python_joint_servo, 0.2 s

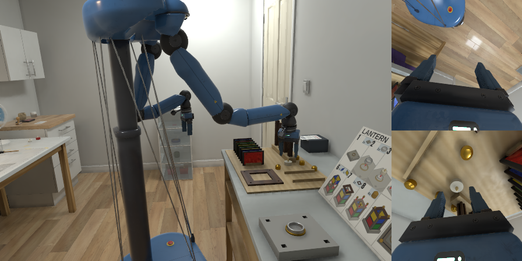R joints 11 27 68 7 -90 -51, 610 -294 69, 11 9 -99, -64 77 0, 58. L joints 9 -25 134 0 -109 -9, 271 244 110, 0 0 -100, 0 100 0, 94. Torso joints 795. Base. Camera -248 -1283 512, 34 91 -24, 93 -36 -5
right.servo_j([0.195, 0.463, 1.192, 0.114, -1.564, -0.886])
right.gripper.move(0.058)
left.servo_j([0.149, -0.436, 2.341, 0.001, -1.903, -0.153])
left.gripper.move(0.094)
torso.move(0.795)
base.move(0.000, 0.000, 0.000)

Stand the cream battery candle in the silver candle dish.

right.servo_j([0.195, 0.468, 1.138, 0.112, -1.520, -0.896])
